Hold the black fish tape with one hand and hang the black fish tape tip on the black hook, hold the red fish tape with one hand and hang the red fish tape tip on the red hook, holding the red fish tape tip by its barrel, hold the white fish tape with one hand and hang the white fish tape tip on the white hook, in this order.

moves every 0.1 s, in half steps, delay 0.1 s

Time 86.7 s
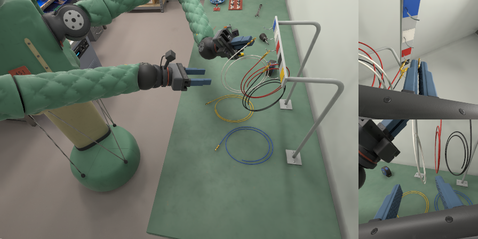C552 R514625389595526517521484404059e367559312 L550599397554449433439422511005e483597552

R534506506
R554512510 L498496500
R564514509
R558514511
R545508508
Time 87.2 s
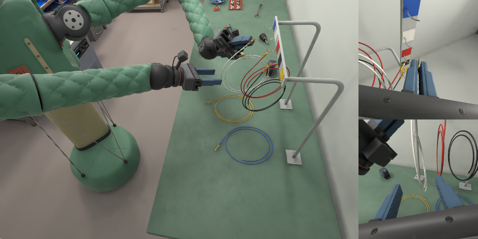C552 R525628391595526517522484404059e374564318 L550599397554449433439422511005e483597552

R526502504
R511498502
hold
hold
R498498500500500498460
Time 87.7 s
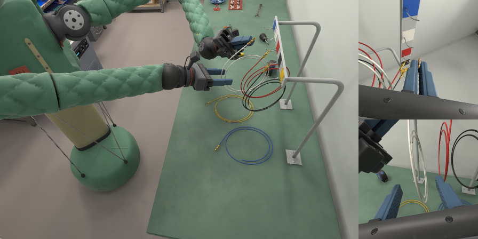C552 R533630392595526517522484404059e378567322 L550599397554449433439422511005e483597552

R498498500500500498460
R496498501500500500460
R496496501500500500463
hold
hold
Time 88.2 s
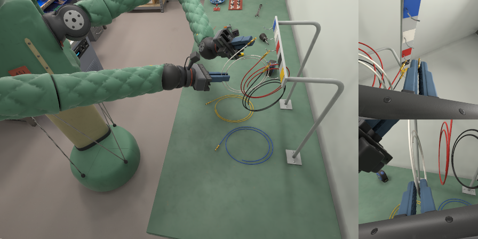C552 R533630392595526517522483404003e379567322 L550599397554449433439422511005e483597552

R498494499
R503492497 L502492500
R510488498 L510486498
R518486498 L518484496
R520486497 L520486497
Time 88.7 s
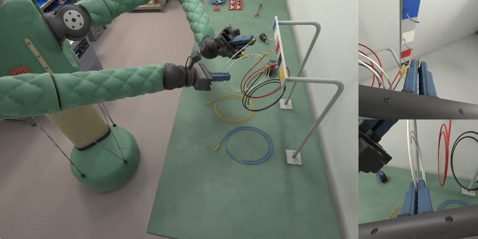C552 R534629391595525517521483404002e379567323 L551598397554449433439422511005e483598551

R518490496 L518490496
R512494497 L514494497
R506494499
L498494500
hold
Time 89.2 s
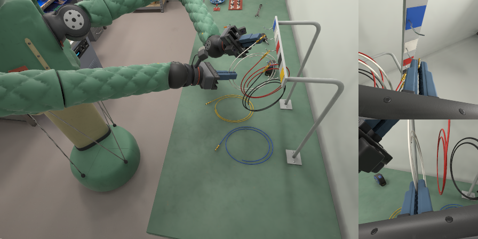C552 R539628391595526517522483404002e381567326 L556597396554449433439422511005e484600550

hold
hold
hold
R496498499 L496496499
L494496499
hold
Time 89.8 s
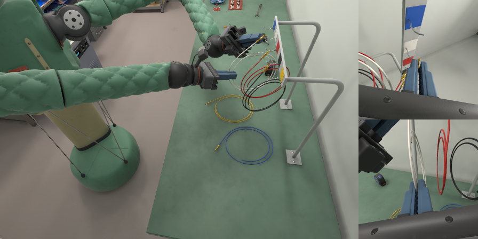C552 R539627391595526517521483404002e381567326 L556597396554449433439422511005e484600550

hold
hold
R500496500 L500496500
R504498501 L504496501
R504500501 L504500501
R504504499 L504502501
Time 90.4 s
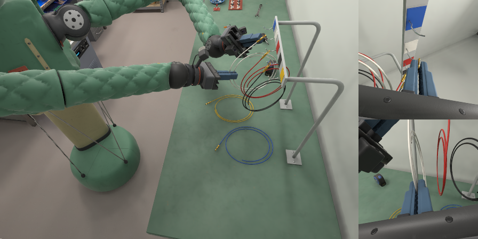C552 R540628391595526517522483404002e381567326 L557597396554449433439422511005e484601550

R504506499 L504504499
R504506499 L502506500
R504504499 L504504499
R504500499 L504502499
hold
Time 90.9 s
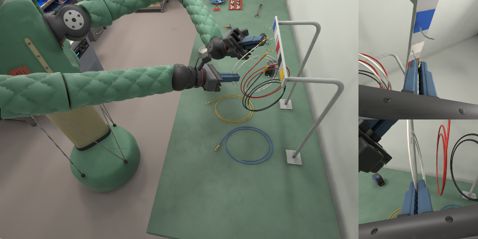C552 R542630390595526517522483404002e383570326 L559599396554449433439422511005e485602549

R498498500
hold
R496496501
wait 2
L498496500500500500515
hold
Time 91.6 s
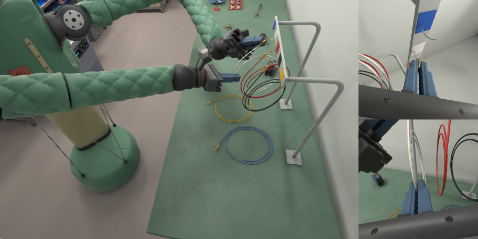C552 R542630390595526517522483404002e383570327 L559600396554449433439422511005e485603549

L496494501
hold
L493498506
R496498499 L489502515
R496502501500502500500 L483506531
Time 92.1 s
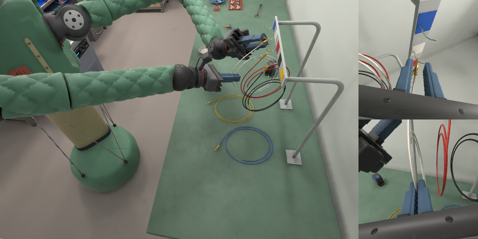C552 R542630390595526517522483404002e383570327 L559600396554449433439422511020e485602549

R499506502 L475508549
R505510505502504500500 L462508565500500500504
R515514503504506499500 L449510578e464432537
R517514504504506499500 L444510577e464438531
R513510503 L443514569
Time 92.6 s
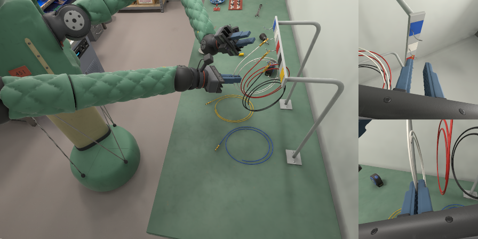C552 R544633391596525515519485403002e385573328 L551603410554449433439421511021e477586557

R506504501502502500500 L449516551
L460510532
L475504516
hold
R496496499500500500538 L496498501
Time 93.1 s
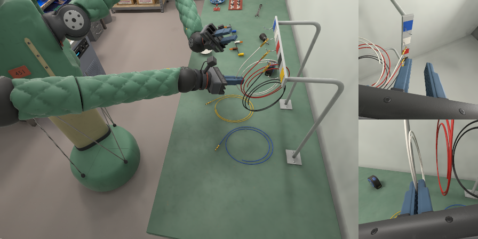C552 R546635391596525513517486402002e387576330 L540607422554449433439421511024e470573562

R494496499
R483494498 L496496501
R467488498
R445482493
R423476488
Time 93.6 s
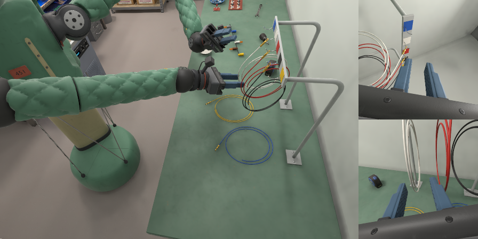C552 R543634391596525513517486402040e385575328 L540607422554449433439422511024e470573562

R409474483
R406474477
R416478475
R428480476
R451488485
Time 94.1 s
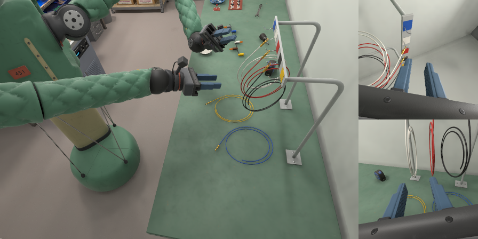C552 R522629385596525513517486402040e371566313 L539607422554449433439422511024e470573563

R477492491
hold
hold
hold
hold
